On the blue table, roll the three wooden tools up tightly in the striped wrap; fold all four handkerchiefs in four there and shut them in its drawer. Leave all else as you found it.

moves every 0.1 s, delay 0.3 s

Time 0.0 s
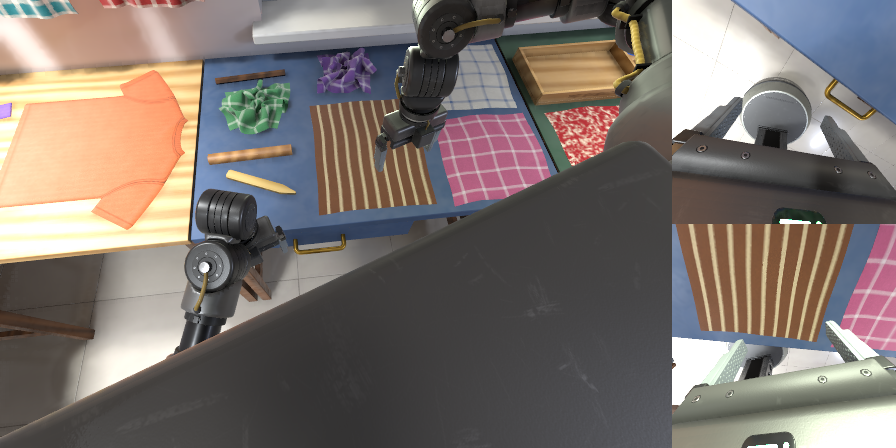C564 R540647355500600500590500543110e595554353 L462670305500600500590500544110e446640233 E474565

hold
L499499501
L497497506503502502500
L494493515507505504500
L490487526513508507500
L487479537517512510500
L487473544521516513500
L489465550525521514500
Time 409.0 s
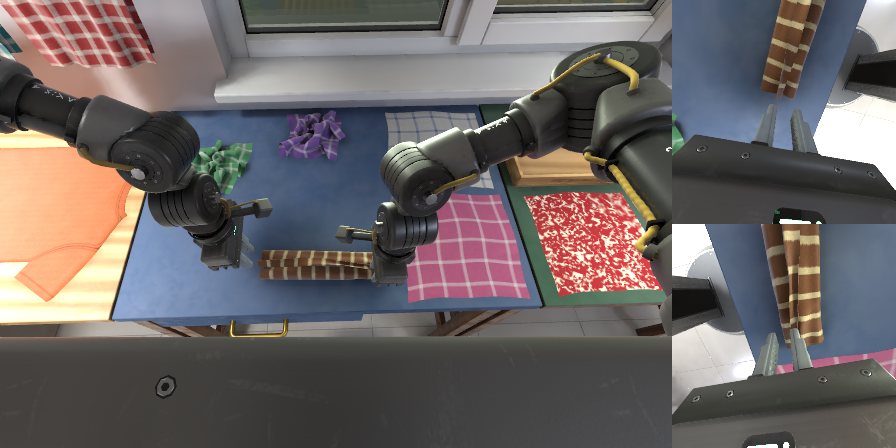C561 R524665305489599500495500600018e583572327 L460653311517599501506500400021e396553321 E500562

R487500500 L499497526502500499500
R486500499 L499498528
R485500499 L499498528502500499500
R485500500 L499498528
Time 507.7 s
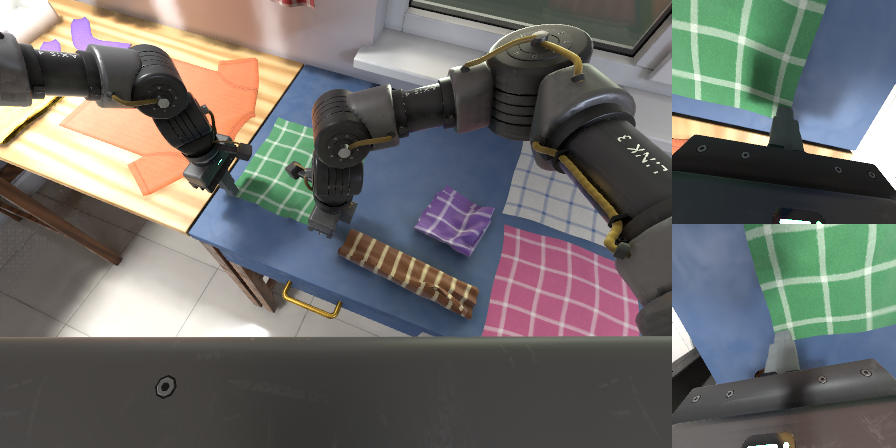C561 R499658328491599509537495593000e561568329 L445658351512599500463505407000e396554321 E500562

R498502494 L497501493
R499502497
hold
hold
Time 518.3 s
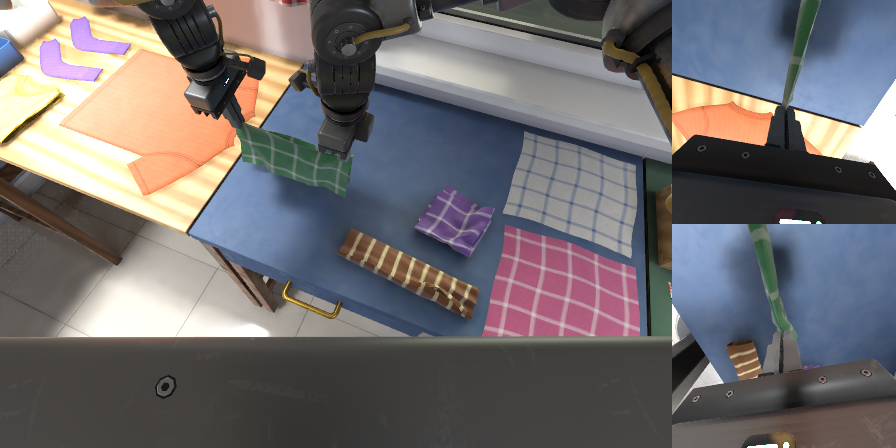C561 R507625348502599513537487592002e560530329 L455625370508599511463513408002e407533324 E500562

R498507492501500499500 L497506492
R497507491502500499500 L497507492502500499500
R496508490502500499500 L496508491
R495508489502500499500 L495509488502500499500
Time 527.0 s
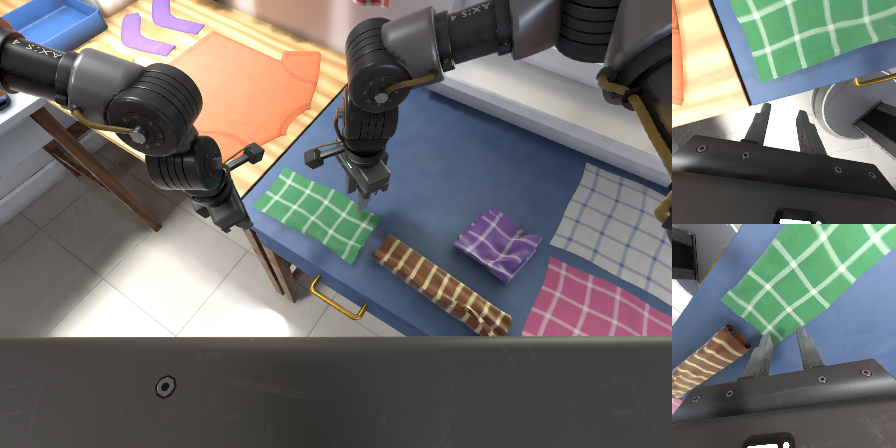C561 R513642337496600495451502587034e568542331 L460643327509598518550511414036e401545323 E500562

R488507511498486503500 L524506501498487497500e523506508
R488508508499488503500 L523507502499488497500e523505507
R488509506499490503500 L522509503499490498500
R489510506499491503503 L521510504499491498500
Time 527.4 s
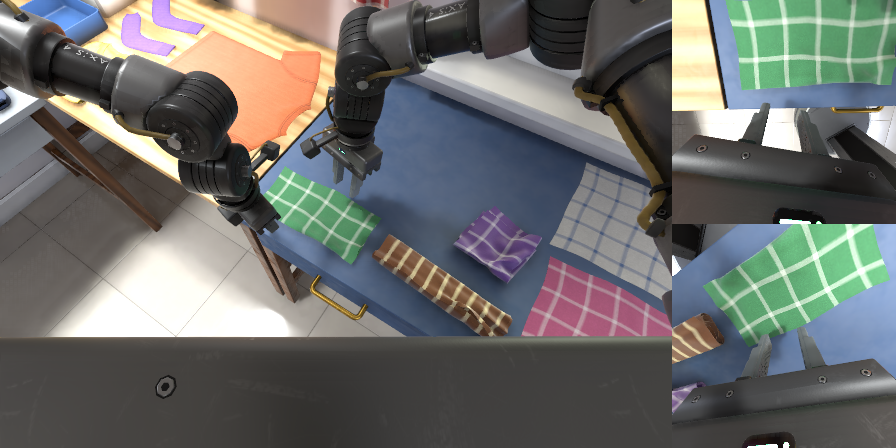C561 R508645345493599489431503572037e562544331 L471645326511598518569505428039e411548327 E500562

R489510505499492503500 L520511505499492498500
R490511504500493502504 L518511505500492498503
R492511504500495501500 L514511504500495499500
R494511502500496501500 L511511504500497500500
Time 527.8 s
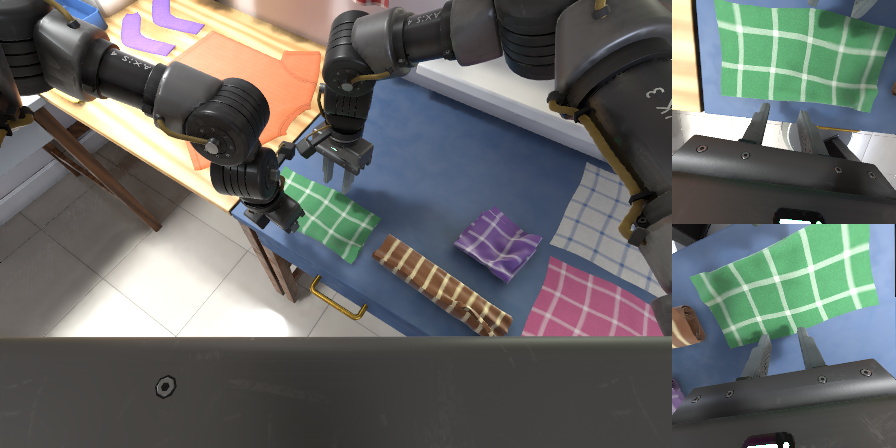C561 R503648348491598485421502561037e556547330 L480648327511598517579502439039e420551329 E500562

R496511500 L507511502
R497510499 L504510502500499500500
R498509499 L502509502
R498508498 L502508501
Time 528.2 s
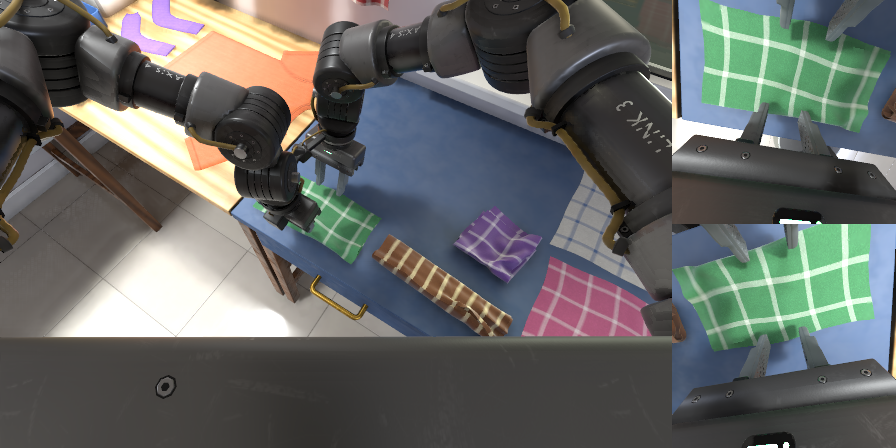C561 R500652350490598484416500554041e551551329 L486652329511598518584500446042e426556330 E500562

R499508498 L501508500
R500507499 L501506500
R500505500 L500505500
R500504500 L500504500
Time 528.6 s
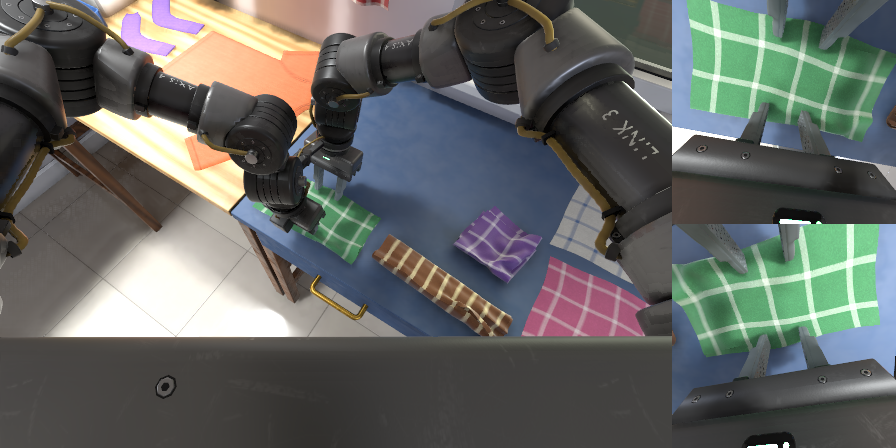C561 R499656349490598484416500554041e550554329 L487656329511598518584500446042e427559330 E500562

L500504500
hold
hold
R500504500499500500496 L500504500500500500496
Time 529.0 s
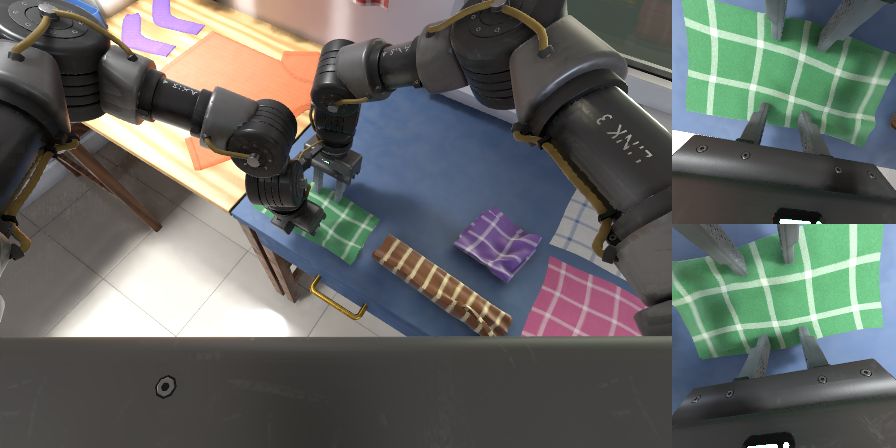C561 R499658349490598484416500554041e549555329 L487658330511598518584500446042e427561330 E500562

hold
hold
R501504500
R501504500500500499496 L500504500499500500496
hold
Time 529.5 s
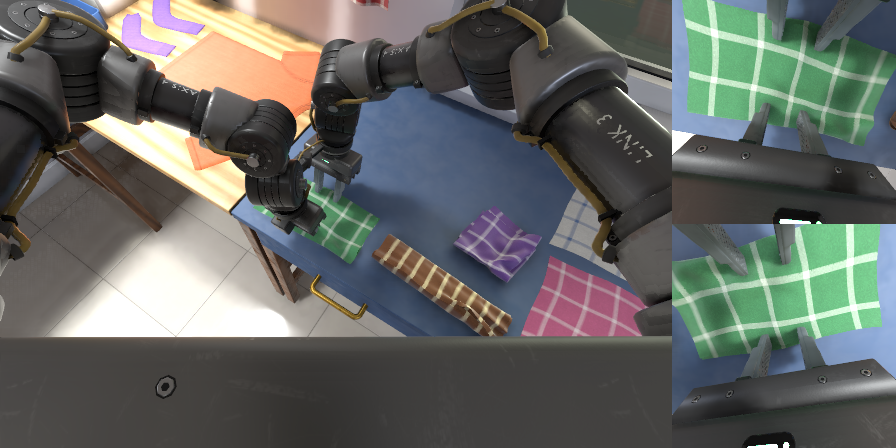C561 R499658350489598484416499554038e549556329 L487658330511598518584500446038e427561330 E500562

hold
R501504500499500500500
R501504500499500500496 L499504500500500500495
hold
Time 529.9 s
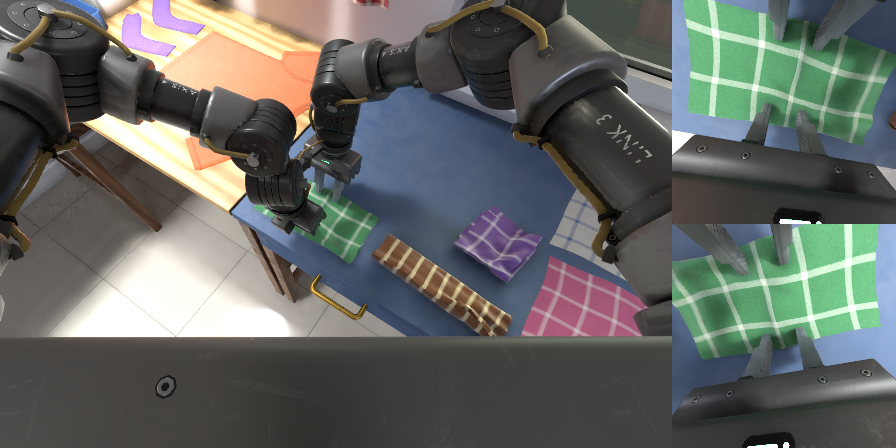C561 R499658350490598485416500554034e549555329 L487658330511598518584500446035e427561330 E500562

hold
hold
R501504500499500499496 L500504500500500500496
hold
hold
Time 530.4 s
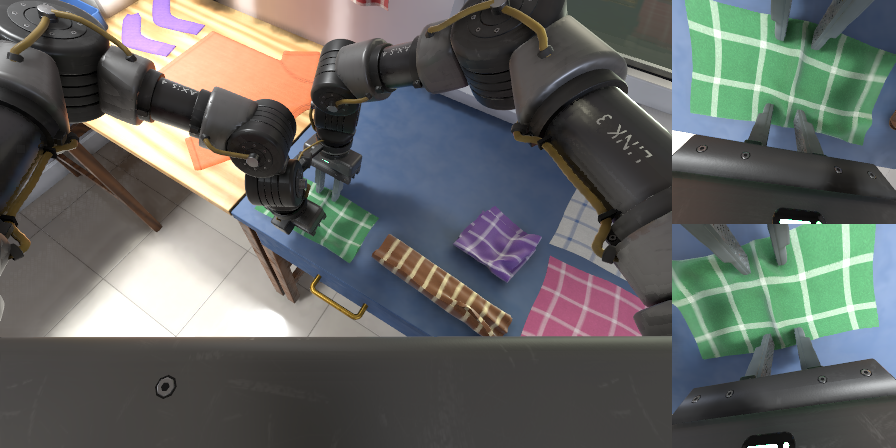C561 R499658350489598484416499554030e549555329 L487658330512598518584500446030e427561330 E500562

hold
R502504499500500500496 L499504500499500501496
hold
hold
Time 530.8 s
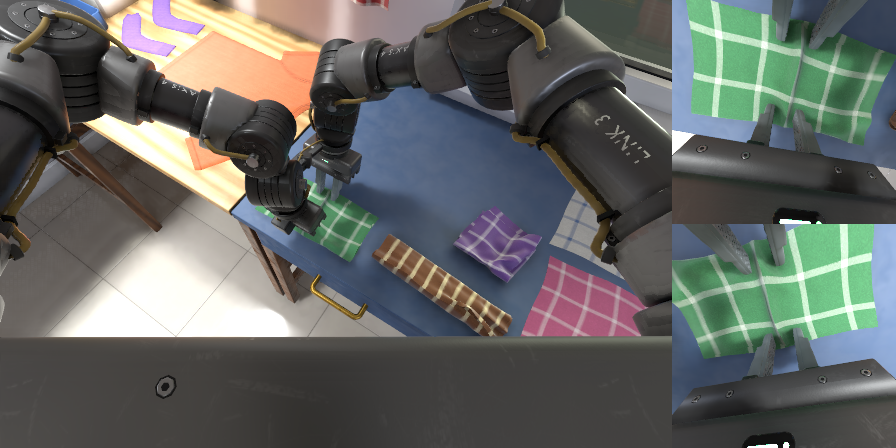C561 R499658350490598484415500553027e549556329 L487658330512598518584500446027e427561330 E500562

R501503500
R501503500499501499496 L499504501500500500495
hold
hold
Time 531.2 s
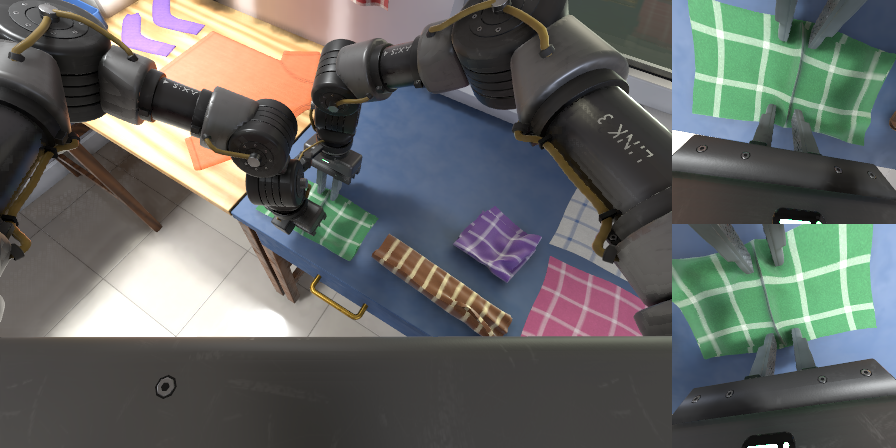C561 R499658349489598485415499553023e549555329 L487658330511598518584500446024e427561330 E500562

hold
R501503500499500500495 L500503500500500500496
hold
hold
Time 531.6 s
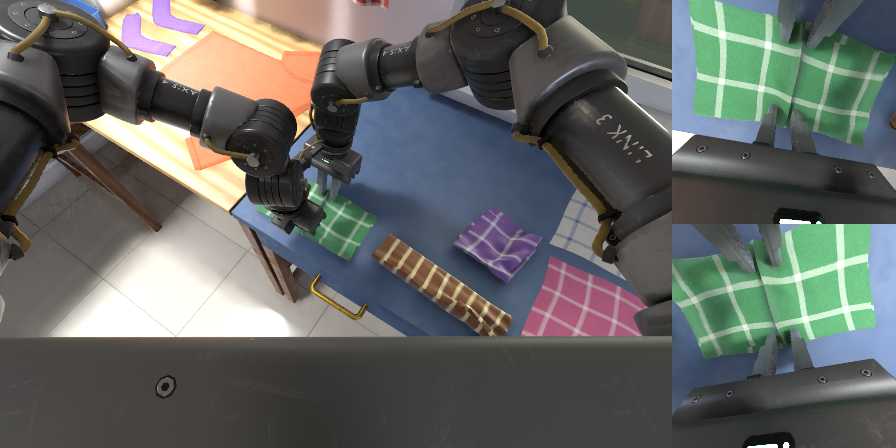C561 R499658350489598484416500554019e549555329 L487658330511598518584500446019e427561330 E500562

R501503499500500499500
R501503499500500499497 L499503500500500500496
hold
hold
hold
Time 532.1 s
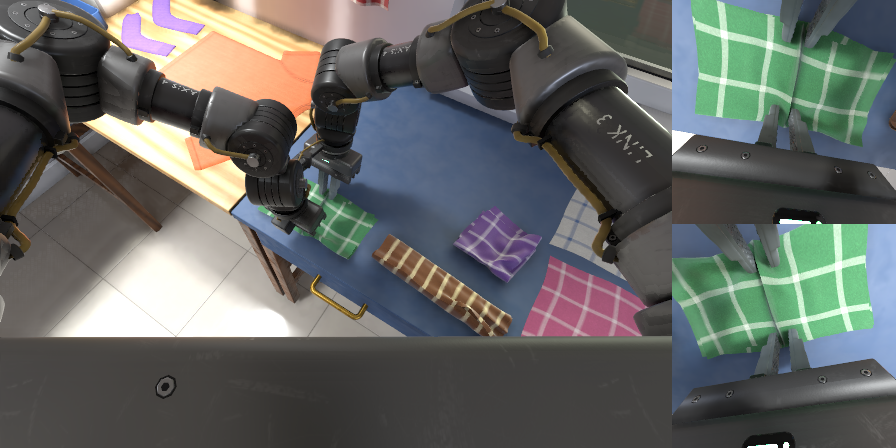C561 R499658350489598484416500554015e549555329 L487658330511598518584500447016e427561330 E500562

R501503500499500500495 L500503500499500501495
hold
R501503500500500500497 L499503501500500500497
hold
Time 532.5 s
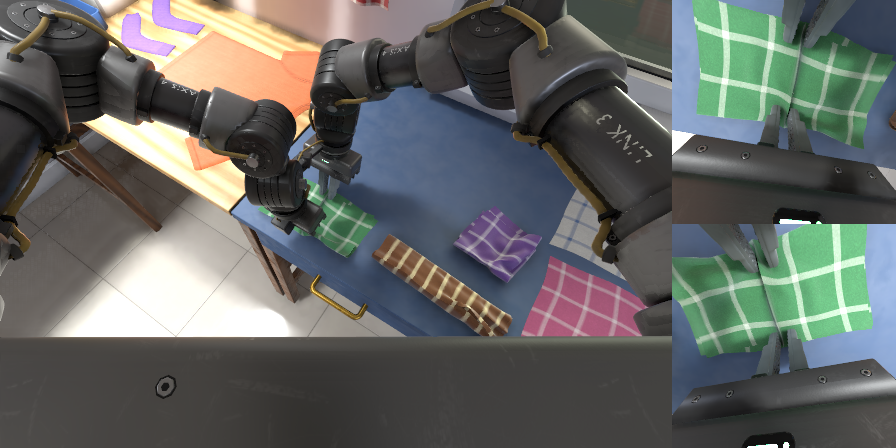C561 R499658349490598484416500554006e549555329 L487658330512598518585500447007e427561330 E500562

hold
hold
R501503500499500500497 L499503500500500501497
hold
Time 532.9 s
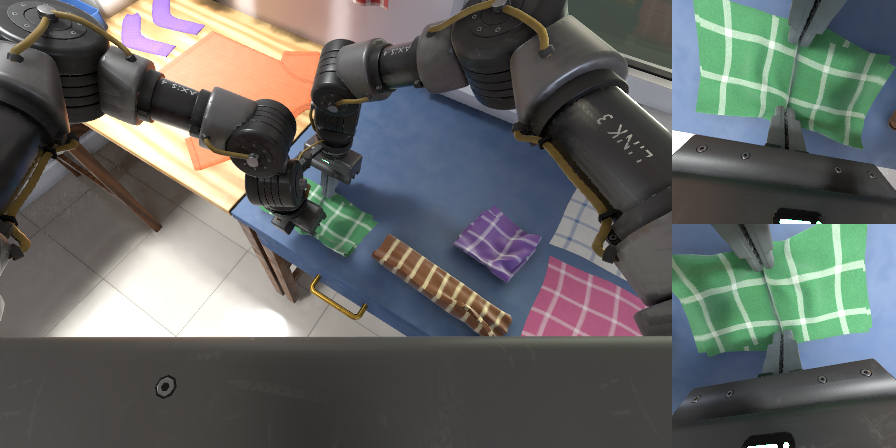C561 R499658349489598485416499554002e549555329 L487658330512598518585500447002e427561330 E500562

hold
hold
R500502499501500498500 L499502500500500499500
R500501499502500498500 L499501500501500499500e499498500
R499500498503500498500 L498500499502500499500
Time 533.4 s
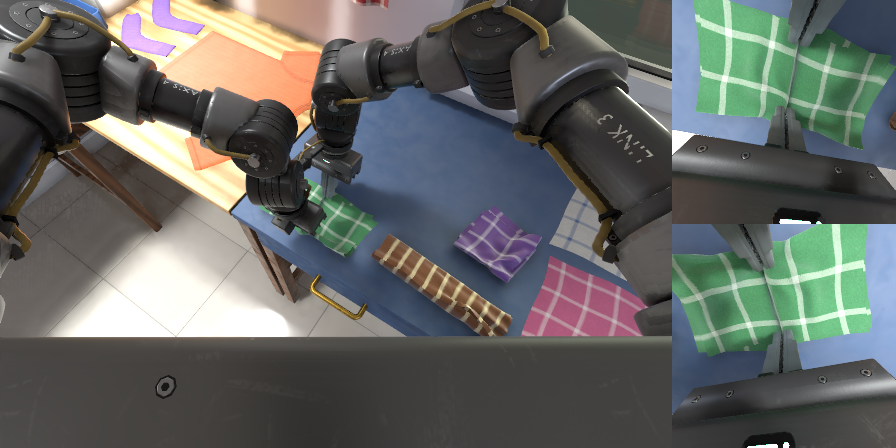C561 R499658349489598484416499554002e549555329 L487658330511598518585500447002e427561330 E500562

R499499498503500498500 L498499499502501499500
R499499498503500498500 L499499498503500498500
R498500498503500498500 L499499498503500498500
R498500497503500498500 L498500498503500498500
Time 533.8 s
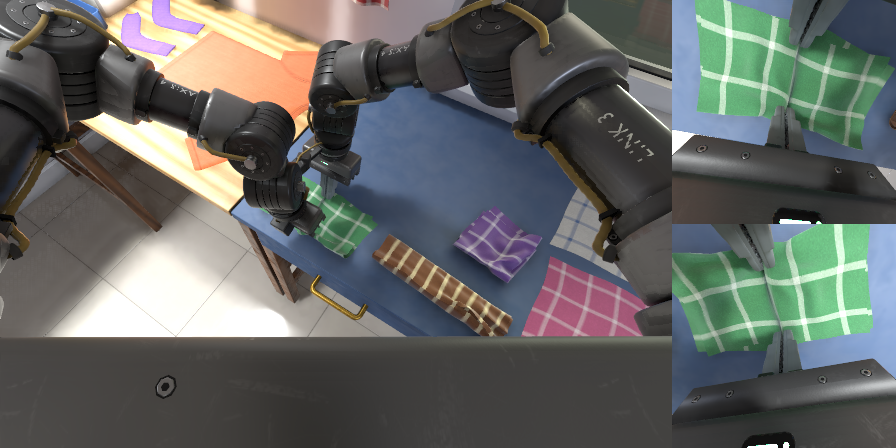C561 R499658348491599487416500553002e549555329 L487658329512597520585500447002e427560330 E500562

R498500497503500498510 L499500498503500498510
R499501498502500498507 L499501498502500499507
R499503499501500499514 L500502499501500500514
L500501500500500500500
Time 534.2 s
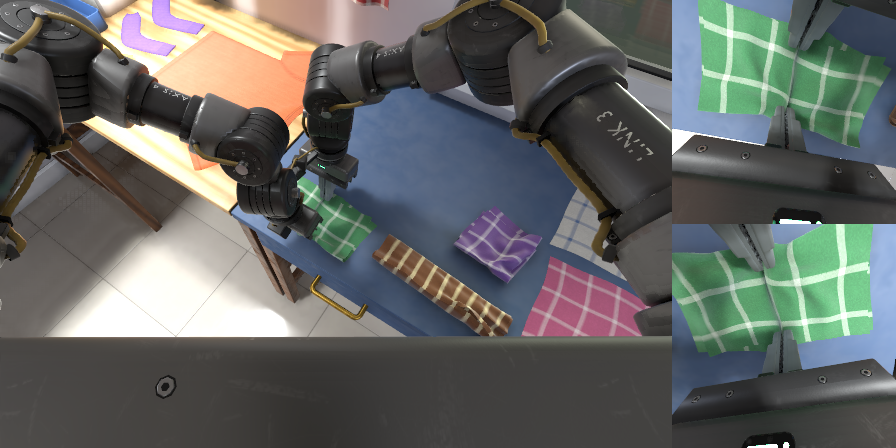C561 R498657348494599491416500554002e548554329 L486657328515596523584500446002e425561329 E500562

L500501500
hold
R500501500500500500508 L500501500500500500508
hold
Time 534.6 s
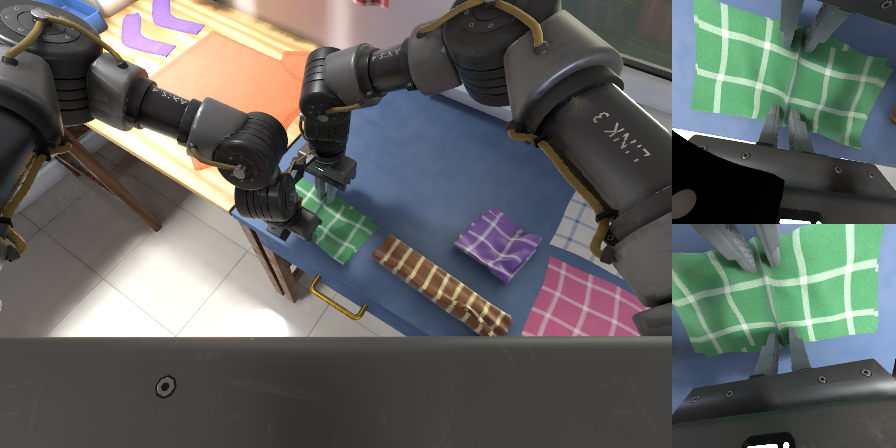C561 R498658348495600493416500554016e547554329 L486658328516596525584500446016e424561329 E500562

R500501500500500500509 L500501500500500500509
hold
R500501500500500500509 L500501500500500500509
hold
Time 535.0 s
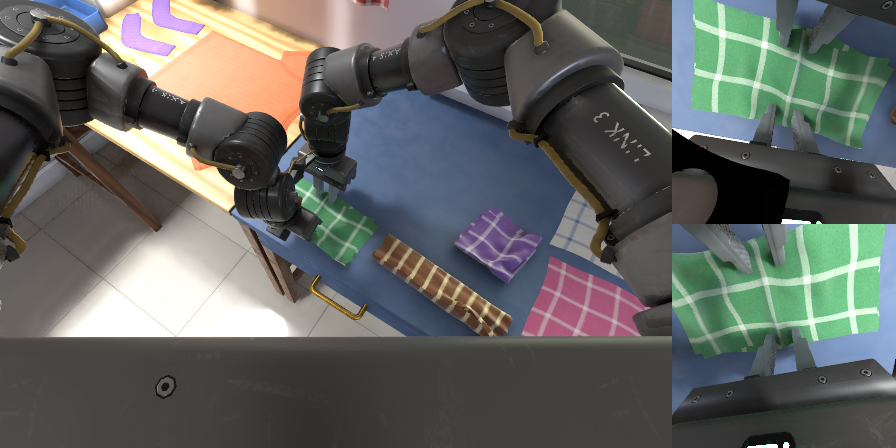C561 R498658347495600493416500554030e547554329 L486658328516596525584500446030e424562329 E500562

L500501500500500500503
R501499501 L500499500
R502497503500500500505 L501498501
R502495504 L501496501
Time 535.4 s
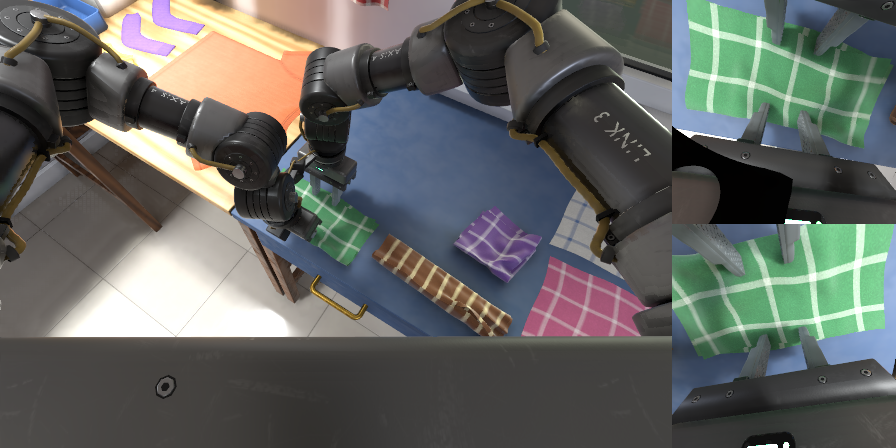C561 R498658347496600493416500554041e547554329 L486658328516596525584500447044e424562329 E500562

R502495503500500500507 L501495501500500500509
R502497503
R502499503500500500507 L501499501500500500507
R502500504
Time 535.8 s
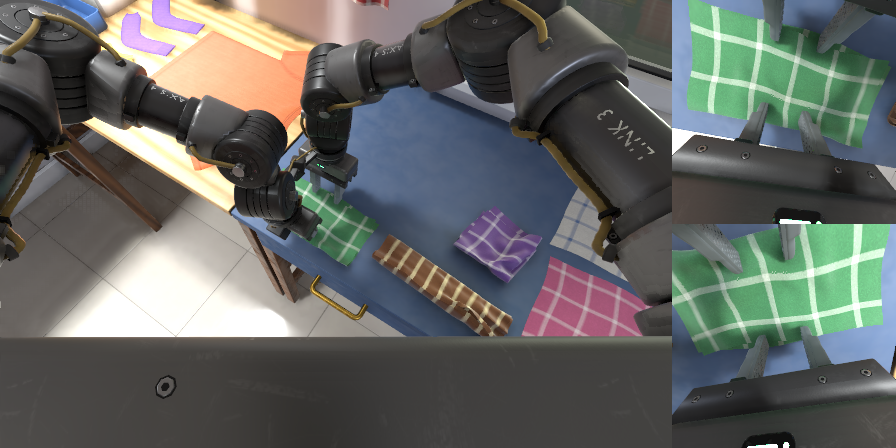C561 R499657348496600493416500554052e547553328 L487656328516596525585500447051e424561329 E500562

R502500503 L501500501
R502500502
hold
hold
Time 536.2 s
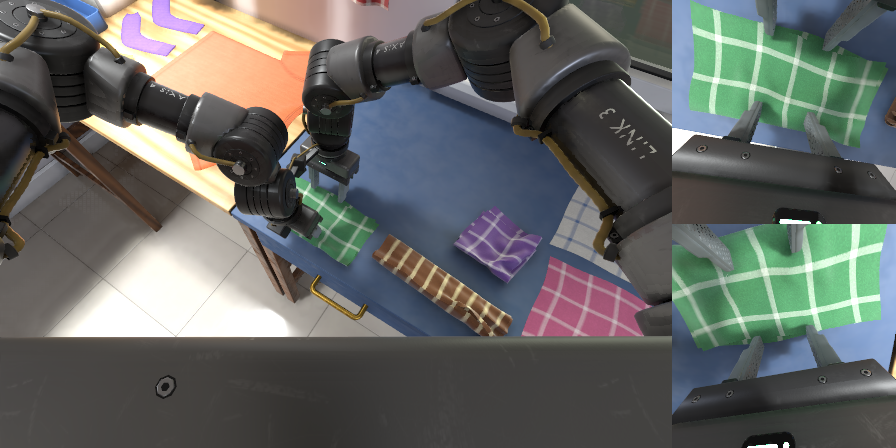C561 R499656350496600493416500554060e548552329 L487656329516596525585500447060e424560329 E500562

hold
R499501499 L499501499
R499502497 L498502498
R498502496 L498503497
R498502496 L498503498
R498504497 L499503498
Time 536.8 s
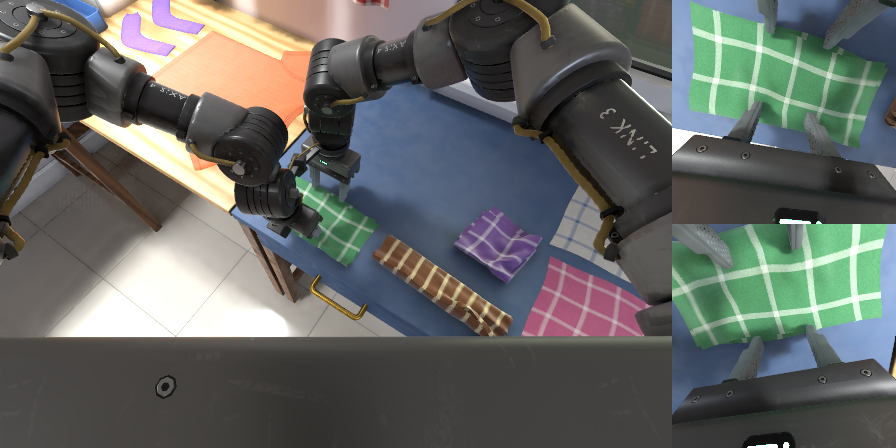C561 R500656350496600493416500554060e548553329 L487656329516596525585500447060e424560329 E500562

R500505498 L499503499
R500506500 L500504500
R500505501 L500504500
R501505500
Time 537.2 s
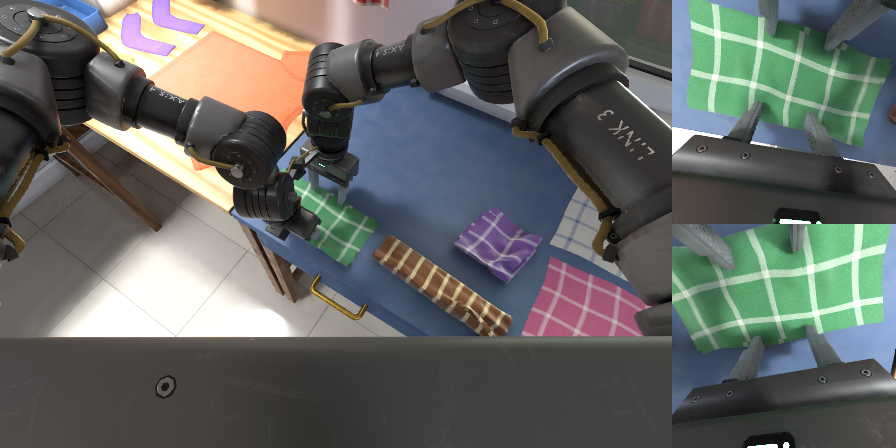C561 R499657349496600493416500554060e548553329 L486657328516596525585500447060e424561329 E500562

hold
R501505500499500500495 L500504501499500500496
hold
hold
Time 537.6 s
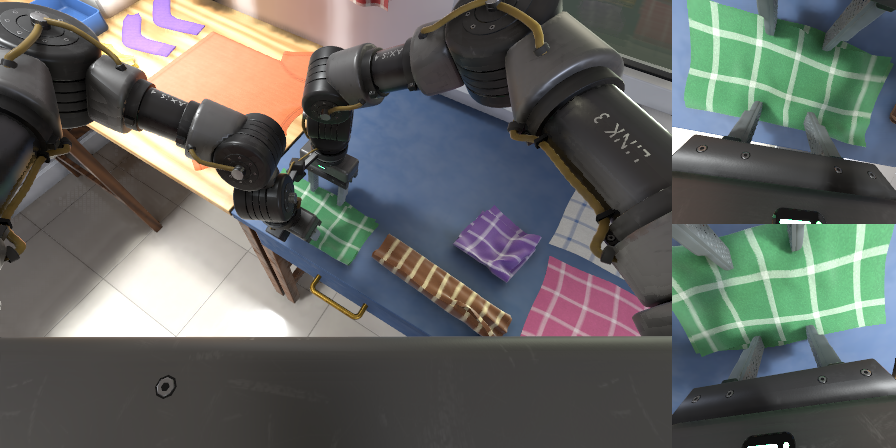C561 R499658349495600493416500554060e547554329 L486658328516595525585500447060e423562330 E500562

hold
hold
hold
R500505500499500500496 L499504501500500500495
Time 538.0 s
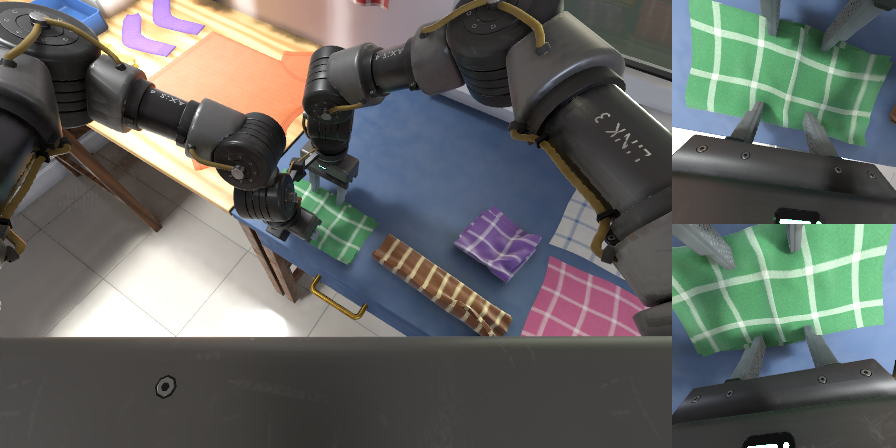C561 R499658349495600493416500554055e548554329 L486658328516596525585500447056e423562329 E500562

hold
hold
hold
R501505500500500499495 L499504501499500501496
hold
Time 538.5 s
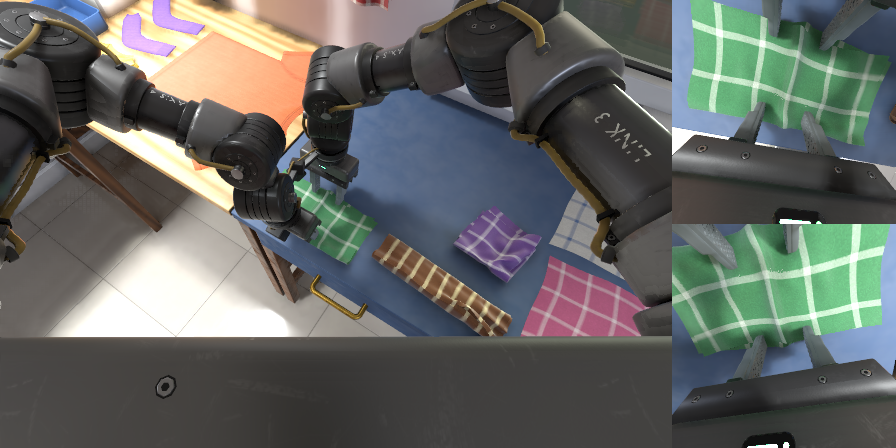C561 R499658349495600493416500554052e547554329 L486658328516595525585500447052e423562329 E500562

hold
R501505500499500500500 L500504501500500500500
R501505500499500500496 L500504501500500500496
hold
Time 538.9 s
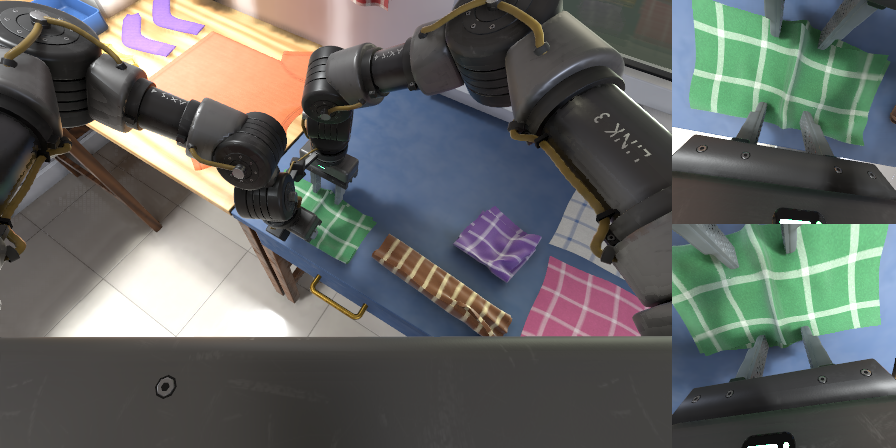C561 R499658349495600493416500554047e547554329 L486658328516596525584500446048e424562329 E500562

L499504501
hold
R501505500499500500496 L499504501500500500495
hold
hold
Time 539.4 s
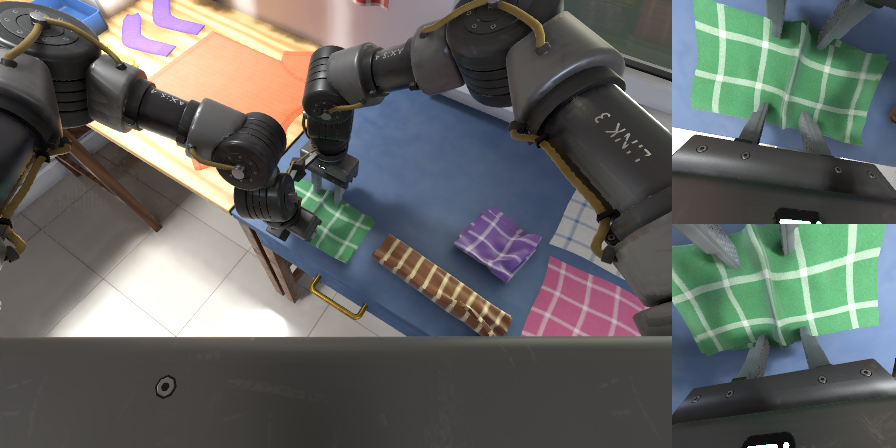C561 R499658349495600493416499554044e548554329 L486658328516596525584500446044e423562329 E500562

hold
R500505500500500499495 L499504500499500501496
hold
hold
R501505500499500500500 L499504501500500500500
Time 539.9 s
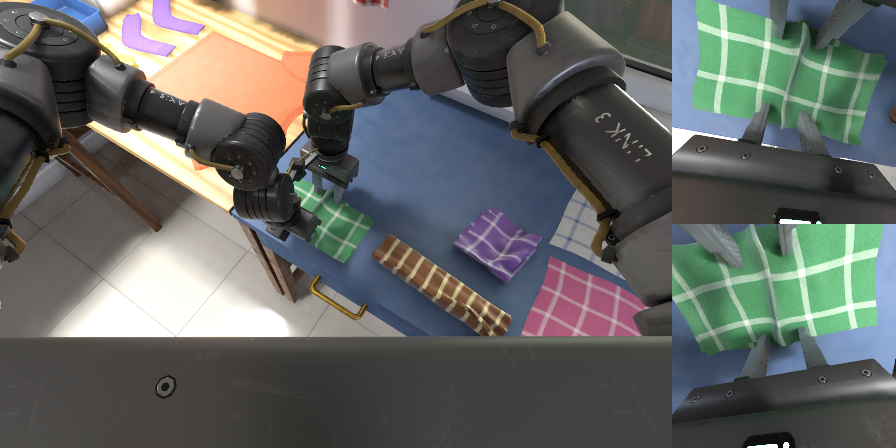C561 R499658349495600493416499554040e548554329 L486658328516595525584500446040e423562329 E500562

R501505500499500500496 L499504501500500500496
hold
hold
hold
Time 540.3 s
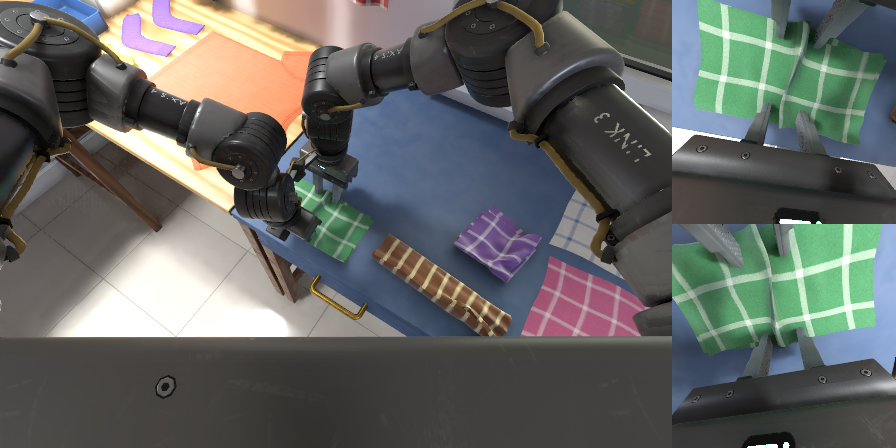C561 R499658349495600493416500554035e547554329 L486658328516596525584500446036e423562329 E500562

R501505500499500500496 L499504500500500500495
hold
hold
hold
R501505500500500499495 L499504501499500501496
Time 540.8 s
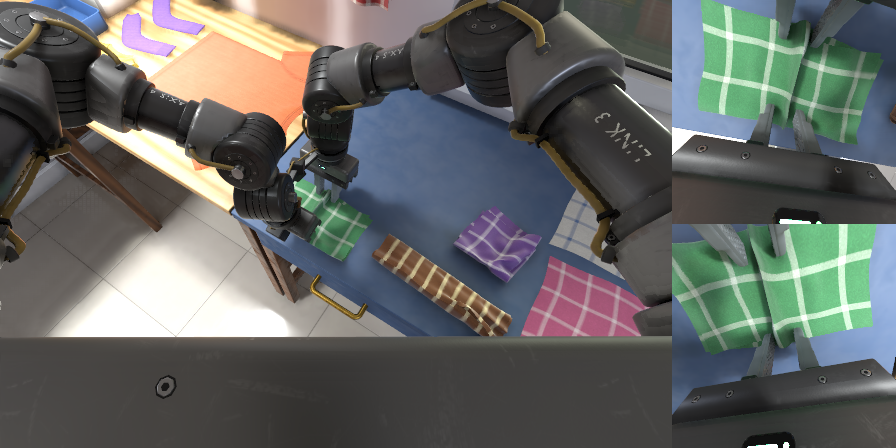C561 R499658349495600493416499553028e548554329 L486658328516595525584500446028e423562329 E500562

hold
hold
hold
R501505500499500500496 L500504501500500500495
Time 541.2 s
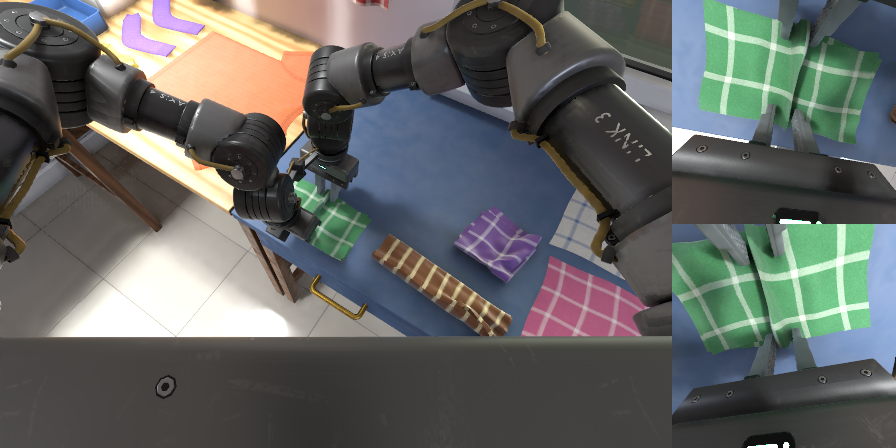C561 R499658349495600493415499553024e548554329 L486658328516596525584500446025e423562329 E500562

hold
hold
hold
R501505500499500499495 L499504501499500500495
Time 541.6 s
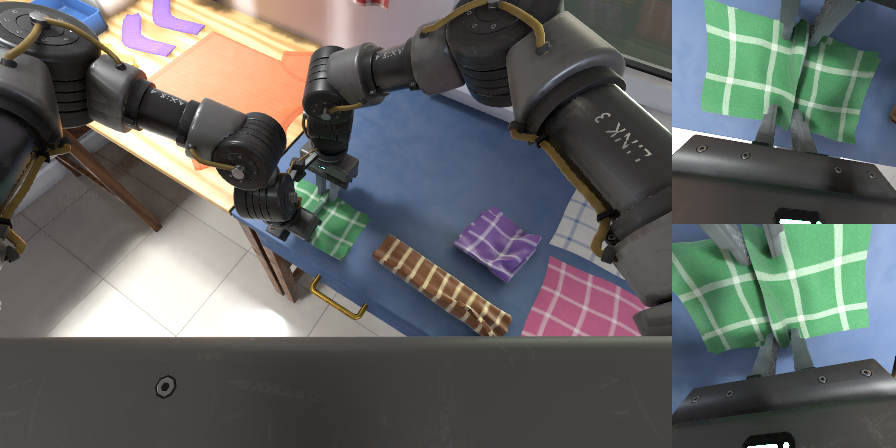C561 R499658349495600493415499553020e548554329 L486658328516595525584500446020e423562329 E500562

hold
hold
hold
R501505500500500500496 L499504501500500501496
hold
